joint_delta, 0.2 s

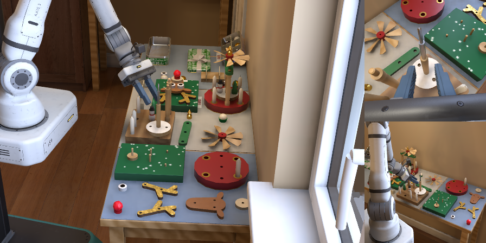R joints -45 18 139 -82 45 -32, 438 155 133, 62 -37 -69, -50 -86 1, 30. Torso joints 437. Camera 940 -1465 1052, -21 84 -51, 97 25 2

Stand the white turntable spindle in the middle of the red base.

R526519492465489515500
